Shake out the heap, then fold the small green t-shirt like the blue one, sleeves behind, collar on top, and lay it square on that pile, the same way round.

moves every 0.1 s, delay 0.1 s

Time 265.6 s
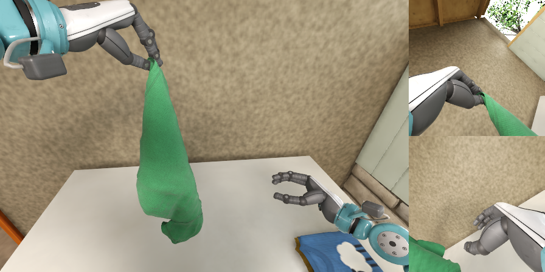C532 R549593337404515525526500597044t515517624i521577626m504576625e612600234 L477515338541571558460571442000t515460625i522449626m508448625e385530274 E494532

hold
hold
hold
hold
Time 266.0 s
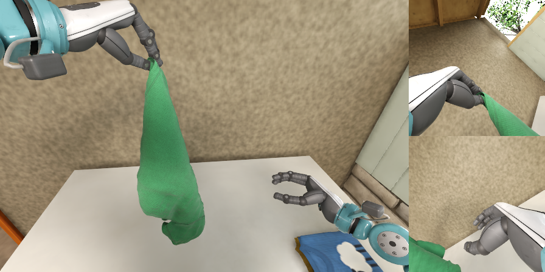C532 R549593337404515525526500597044t515517624i521577626m504576625e612600234 L477515338541571558460571442000t515460625i522449626m508448625e385530274 E494532

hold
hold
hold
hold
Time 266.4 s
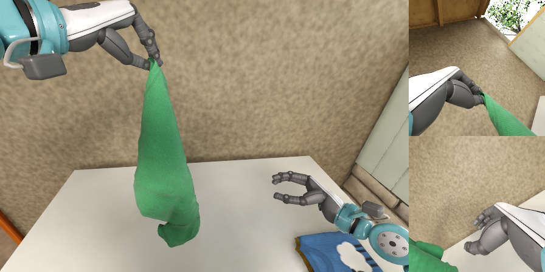C532 R549593337404515525526500597044t515517624i521577626m504576625e612600234 L477515338541571558460571442000t515460625i522449626m508448625e385530274 E494532

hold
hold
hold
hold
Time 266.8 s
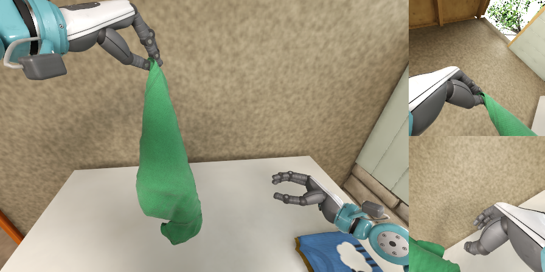C532 R549593337404515525526500597044t515517624i521577626m504576625e612600234 L477515338541571558460571442000t515460625i522449626m508448625e385530274 E494532

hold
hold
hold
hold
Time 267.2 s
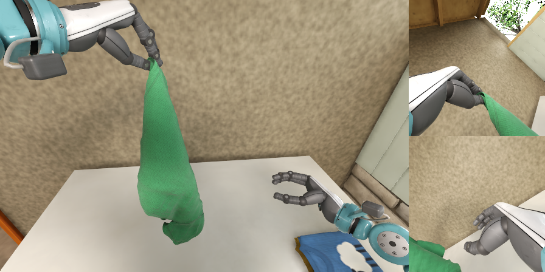C532 R549593337404515525526500597044t515517624i521577626m504576625e612600234 L477515338541571558460571442000t515460625i522449626m508448625e385530274 E494532

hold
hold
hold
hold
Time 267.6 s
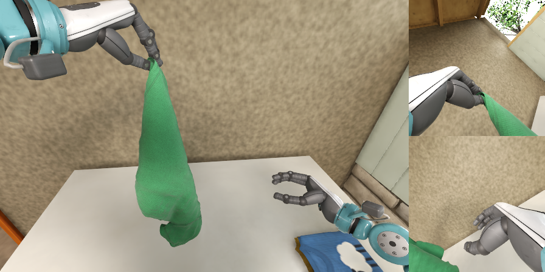C532 R549593337404515525526500597044t515517624i521577626m504576625e612600234 L477515338541571558460571442000t515460625i522449626m508448625e385530274 E494532

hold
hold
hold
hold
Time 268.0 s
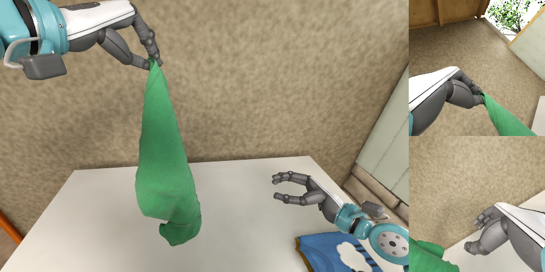C532 R549593337404515525526500597044t515517624i521577626m504576625e612600234 L477515338541571558460571442000t515460625i522449626m508448625e385530274 E494532

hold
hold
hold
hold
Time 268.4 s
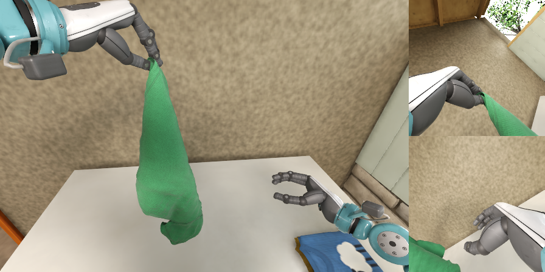C532 R549593337404515525526500597044t515517624i521577626m504576625e612600234 L477515338541571558460571442000t515460625i522449626m508448625e385530274 E494532

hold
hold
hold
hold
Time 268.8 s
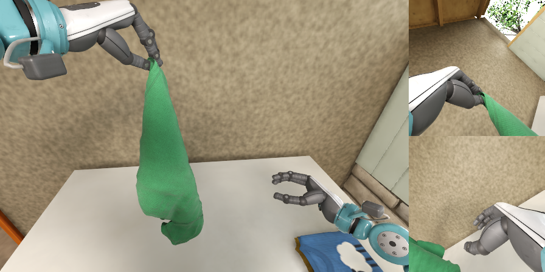C532 R549593337404515525526500597044t515517624i521577626m504576625e612600234 L477515338541571558460571442000t515460625i522449626m508448626e385530274 E494532

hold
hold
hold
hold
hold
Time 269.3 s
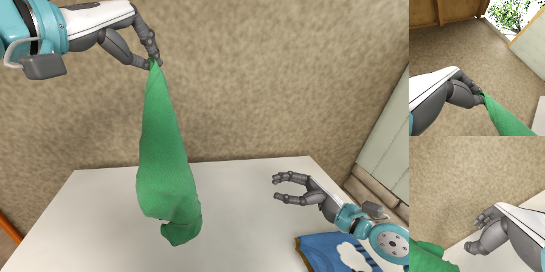C532 R549593337404515525526500597044t515517624i521577626m504576625e612600234 L477515338541571558460571442000t515460625i522449626m508448625e385530274 E494532

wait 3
L499499500500499503500
L499499501500497506500
L499500501500496508500
L499500501500495511500
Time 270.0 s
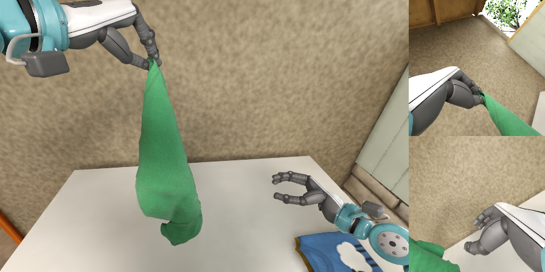C532 R549593337404515525526500597044t515517624i521577626m504576625e612600234 L477515338535573559458568440000t515460625i522449626m508448625e386528274 E494532

L498500502500494515500
L497500502500493517500
L497500502500492518500
L497500503500492518500
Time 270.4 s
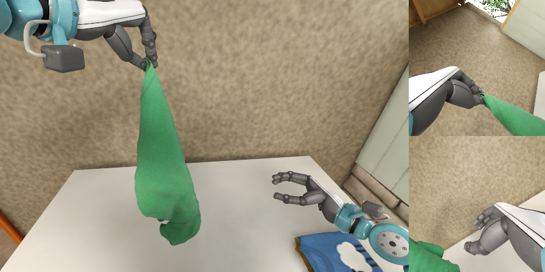C532 R549593337404515525526500597044t515517624i521577626m504576625e612600234 L475516339512578561449558436000t515460625i522449626m508448625e390521276 E494532

L498500503500492518500
L498501503500492518500
L497502503500492518500e518480502
L497502503500492518500
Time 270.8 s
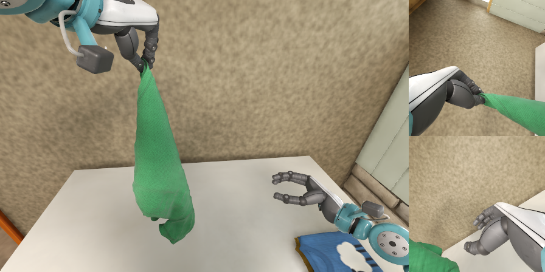C532 R549593337404515525526500597044t515517624i521577626m504576625e612600234 L473516341484577561444543430000t515460625i522449626m508448625e398513278 E494532

L497501503500492518500
L497501503500492518500
L497502503500492518500
L497502503500492518500
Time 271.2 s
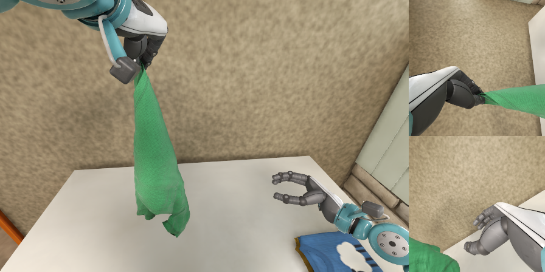C532 R549593337404515525526500597044t515517624i521577626m504576625e612600234 L470517342456569557443528423000t515460625i522449626m508448626e407505279 E494532

L497502503500492518500
L497503504500492518500e522488501
L497503504500492518500e522489501
L497502504500493517500e521492501
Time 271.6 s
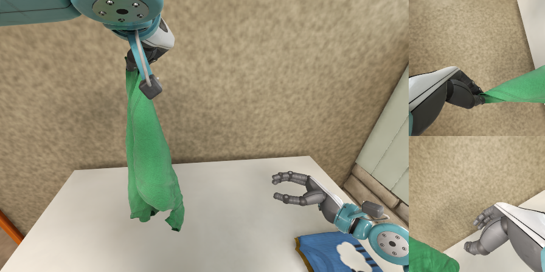C532 R549593337404515525526500597044t515517624i521577626m504576625e612600234 L468517343433554551447513416000t515460625i522449626m508448626e416500280 E494532

L497503503500494515500
L497503502500494513500
L498501502500496510500
L499501501500497507500
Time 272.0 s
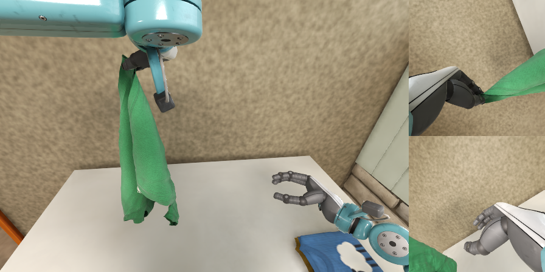C532 R549593337404515525526500597044t515517624i521577626m504576625e612600234 L466518344418538544454502411000t515460625i522449626m508448626e424498280 E494532

hold
hold
hold
hold
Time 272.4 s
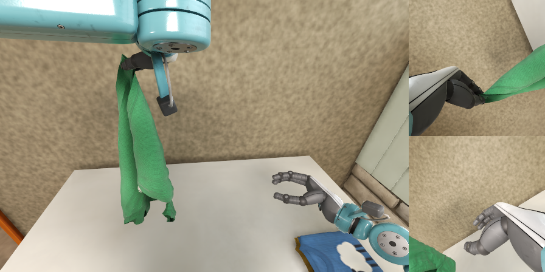C532 R549593337404515525526500597044t515517624i521577626m504576625e612600234 L465518344416534542455500411000t515460625i522449626m508448626e427497281 E494532

hold
L500500501
hold
hold
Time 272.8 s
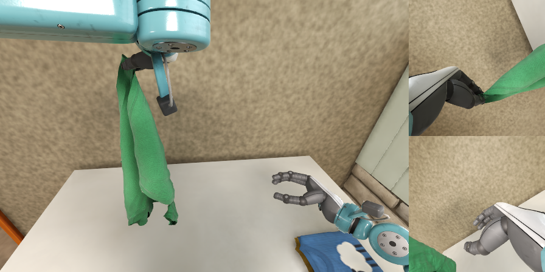C532 R549593337404515525526500597044t515517624i521577626m504576625e612600234 L465518345416534542455500411000t515460625i522449626m508448626e426497281 E494532

hold
hold
hold
hold
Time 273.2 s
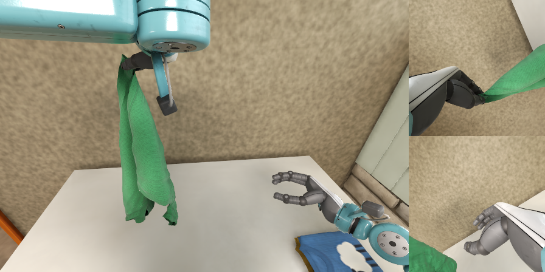C532 R549593337404515525526500597044t515517624i521577626m504576625e612600234 L465518345416534542455500411000t515460625i522449626m508448626e426497281 E494532

hold
hold
hold
hold
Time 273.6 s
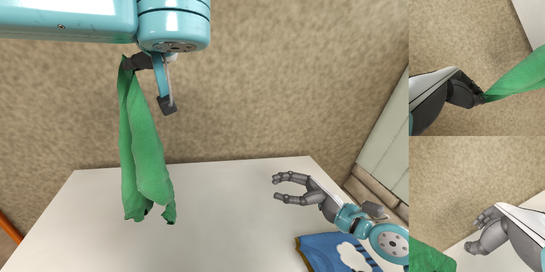C532 R549593337404515525526500597044t515517624i521577626m504576625e612600234 L465518345416534542455500411000t515460625i522449626m508448626e426497281 E494532

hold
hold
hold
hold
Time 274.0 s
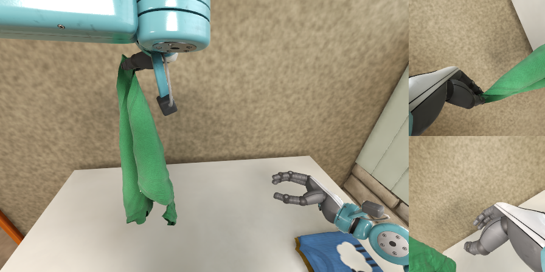C532 R549593337404515525526500597044t515517624i521577626m504576625e612600234 L465518345416534542455500411000t515460625i522449626m508448626e426497281 E494532

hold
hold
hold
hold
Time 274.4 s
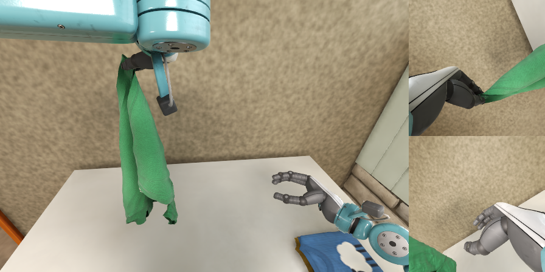C532 R549593337404515525526500597044t515517624i521577626m504576625e612600234 L465518345416534542455500411000t515460625i522449626m508448626e426497281 E494532

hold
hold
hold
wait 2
L474481478
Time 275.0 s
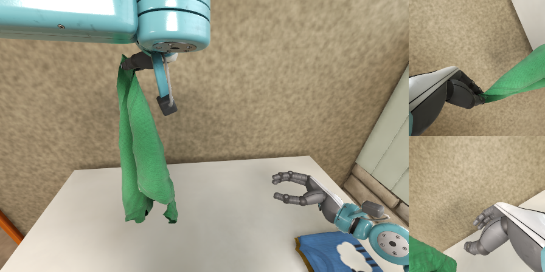C532 R549593337404515525526500597044t515517624i521577626m504576625e612600234 L465518345416534542455500411000t515460625i522449626m508448626e426497281 E494532

L457473465
L494525496e496507505
L539574532e541526536
R504503504500500501500 L515519512e511505509
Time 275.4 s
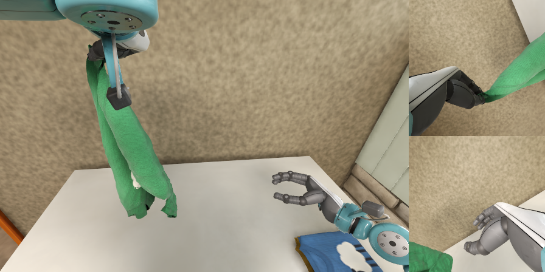C532 R550592338404515525526500597044t515517624i521577626m504576625e613600235 L458517339416535543455501411000t515460625i522449626m508448626e419497279 E494532

L468444473e464478468
L486483486e491493492
L531556524e538523531
L515518515e511506509
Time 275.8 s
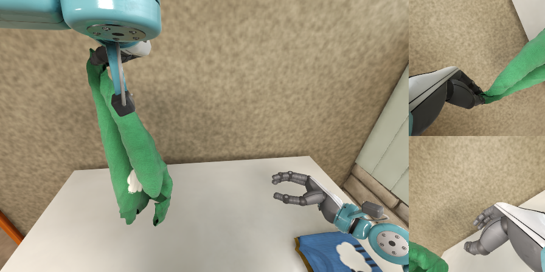C532 R550593338404514525525499597044t515517624i521577626m504576625e613601236 L458518339416535542455501411000t515460625i522449626m508448626e420497280 E494532

L472446478e465479468
L487482486e491494492
L533558524e542526534
L540538534e538516525
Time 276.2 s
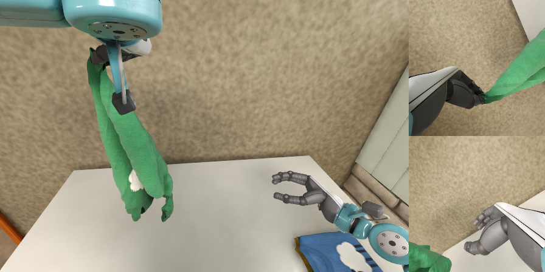C532 R550592338404514525525499597044t515517624i521577626m504576625e613600236 L458517339416535542455501411000t515460625i522449626m508448626e420497279 E494532

L513473511e506489493
R498497496 L491457489
L489480488
hold
